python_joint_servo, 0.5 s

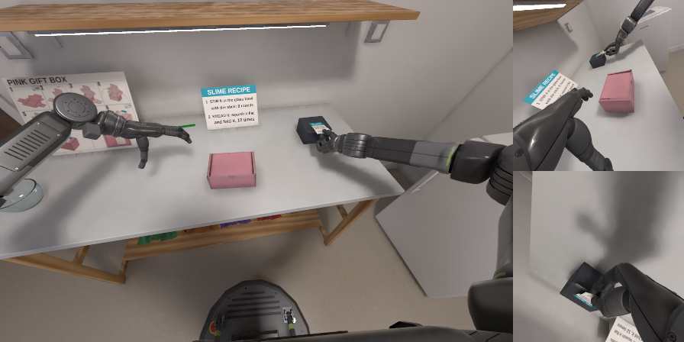R joints 96 53 -118 87 -148 26 76, 679 -334 884, 100 10 1, 1 0 -100, 0, tips 15 40 124, 24 51 125, 7 51 125, -10 43 56, -22 42 51. L joints 75 57 -63 84 113 -68 -33, 523 250 943, -11 -23 -97, -55 83 -13, 96, tips 14 33 109, 21 -126 110, 4 -127 111, -12 -127 108, -30 -123 86. Torso joints 250. Base. Head -4 45. Camera 112 -5 1335, 64 -5 -77, -7 -100 1
right.servo_j([1.673, 0.917, -2.054, 1.523, -2.584, 0.457, 1.318])
right.gripper.move(0.000)
right.move_thumb(0.015, 0.040, 0.124)
right.move_index(0.024, 0.051, 0.125)
right.move_middle(0.007, 0.051, 0.125)
right.move_ring(-0.010, 0.043, 0.056)
right.move_little(-0.022, 0.042, 0.051)
left.servo_j([1.310, 1.003, -1.101, 1.475, 1.971, -1.184, -0.582])
left.gripper.move(0.096)
left.move_thumb(0.014, 0.033, 0.109)
left.move_index(0.021, -0.126, 0.110)
left.move_middle(0.004, -0.127, 0.111)
left.move_ring(-0.012, -0.127, 0.108)
left.move_little(-0.030, -0.123, 0.086)
torso.move(0.250)
base.move(0.000, 0.000, 0.000)
head.move(-0.068, 0.794)

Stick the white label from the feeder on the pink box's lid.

right.servo_j([1.780, 1.075, -2.039, 1.775, -2.510, 0.588, 1.224])
right.move_thumb(0.016, 0.050, 0.120)
right.move_index(0.023, 0.047, 0.123)
right.move_middle(0.006, 0.046, 0.122)
right.move_ring(-0.011, 0.042, 0.056)
right.move_little(-0.021, 0.041, 0.052)
left.servo_j([1.312, 1.004, -1.100, 1.476, 1.972, -1.186, -0.581])
left.move_thumb(0.015, 0.033, 0.109)
left.move_ring(-0.012, -0.127, 0.107)
left.move_little(-0.030, -0.122, 0.086)
torso.move(0.249)
head.move(-0.067, 0.794)
